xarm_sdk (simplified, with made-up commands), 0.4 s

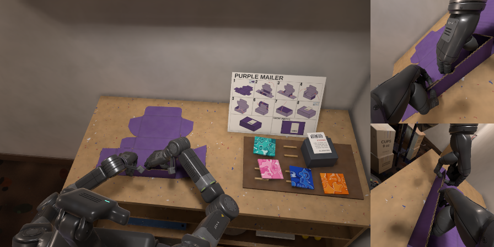R 494 -35 17, 1 0 -100, 1 100 0, 63, tips 16 9 124, 21 88 125, 4 85 125, -13 86 122, -28 88 109. L 476 72 49, 0 0 -100, -100 8 0, 4, tips 17 -32 106, 19 -57 107, 6 -44 65, -10 -42 58, -22 -41 52. Base. Camera -199 -300 1241, 62 11 -77, 12 -99 -5
right.set_servo_cartesian([494.2, -35.3, 16.7, 179.9, 0.4, 179.7])
right.set_gripper_position(553)
right.move_thumb(15.7, 8.8, 124.0)
right.move_index(21.2, 87.9, 125.1)
right.move_middle(3.9, 84.7, 124.6)
right.move_ring(-12.5, 86.1, 121.8)
right.move_little(-27.8, 88.1, 108.9)
left.set_servo_cartesian([476.3, 71.8, 49.4, -179.8, 0.3, -94.5])
left.set_gripper_position(35)
left.move_thumb(17.4, -31.8, 106.0)
left.move_index(18.5, -57.2, 107.0)
left.move_middle(6.3, -44.1, 65.1)
left.move_ring(-10.4, -42.1, 58.0)
left.move_little(-21.9, -41.1, 52.4)
base.move(0.0, 0.0, 0.0)

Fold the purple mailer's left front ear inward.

right.set_servo_cartesian([493.1, -40.0, 0.6, 181.4, -0.1, 179.6])
right.set_gripper_position(529)
right.move_thumb(14.9, 10.0, 124.3)
right.move_index(21.3, 84.3, 125.8)
right.move_middle(3.9, 84.9, 125.6)
right.move_ring(-12.6, 86.0, 121.7)
left.set_servo_cartesian([478.6, 72.4, 77.9, -179.8, 0.3, -95.0])
left.set_gripper_position(85)
left.move_thumb(17.4, -28.6, 105.9)
left.move_index(18.4, -60.6, 107.3)
left.move_middle(6.3, -45.2, 64.7)
left.move_ring(-10.4, -42.1, 56.8)
left.move_little(-21.2, -41.0, 51.8)
